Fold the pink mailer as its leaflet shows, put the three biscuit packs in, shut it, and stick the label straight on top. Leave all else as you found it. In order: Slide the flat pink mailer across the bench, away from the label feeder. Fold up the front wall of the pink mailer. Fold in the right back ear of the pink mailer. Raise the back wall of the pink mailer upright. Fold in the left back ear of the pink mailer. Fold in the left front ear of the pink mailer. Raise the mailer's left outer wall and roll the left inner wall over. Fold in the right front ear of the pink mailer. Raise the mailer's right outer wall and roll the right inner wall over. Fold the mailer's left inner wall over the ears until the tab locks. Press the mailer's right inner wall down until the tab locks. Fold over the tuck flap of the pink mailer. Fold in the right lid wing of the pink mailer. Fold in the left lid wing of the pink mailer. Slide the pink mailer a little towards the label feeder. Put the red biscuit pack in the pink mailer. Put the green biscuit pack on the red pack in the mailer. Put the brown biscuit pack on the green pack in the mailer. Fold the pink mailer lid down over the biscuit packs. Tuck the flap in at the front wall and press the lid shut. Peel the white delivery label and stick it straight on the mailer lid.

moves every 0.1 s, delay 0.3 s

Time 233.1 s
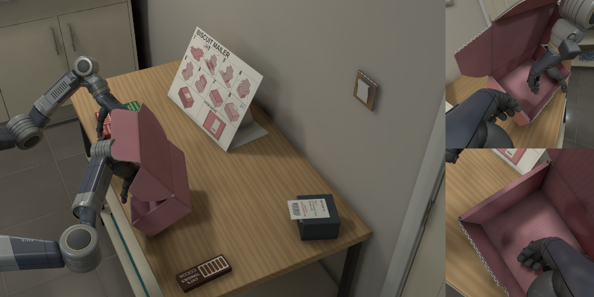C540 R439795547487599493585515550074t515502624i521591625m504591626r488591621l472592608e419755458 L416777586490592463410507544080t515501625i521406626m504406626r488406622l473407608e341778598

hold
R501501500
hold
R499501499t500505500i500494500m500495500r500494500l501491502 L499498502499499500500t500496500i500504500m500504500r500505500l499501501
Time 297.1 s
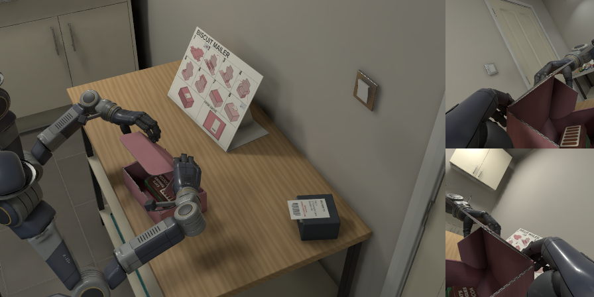C540 R468775541479569569506430571070t514504625i521589625m504589625r488590622l473591609e418784450 L441777580556568453433570522056t514487625i521414625m504417625r487419621l473419610e342794570

R498506497t501501499 L499508500
Li500502500m500499500
Rt502500500 Lt500503500
R499499500
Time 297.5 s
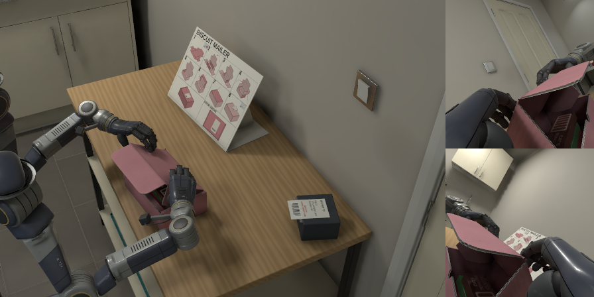C540 R465783538480568570506429570070t514504625i521589625m504589625r488590622l473591609e412787450 L438785580557568454433571523057t515488625i521414625m504418625r487421621l472420609e339795565

hold
hold
R502489497498501500500t501492500i500507500m500508500r500507500l499507497 L500502500
R504479494495503500500t501491500 L500503500
R501477494486508501500t500492500
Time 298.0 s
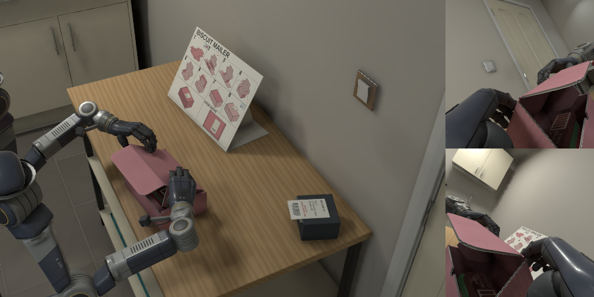C540 R465783538480568570506429570070t515504624i521589625m504589625r488590622l473591609e412787450 L438785580557568454433571523057t515487624i521413625m504417625r487421621l472420609e339795565

R497480496478512502500t499498500r500502500
R495484498475514503500t499501500
R494487500474514503500t499502500
R492487502474514503500e538470491
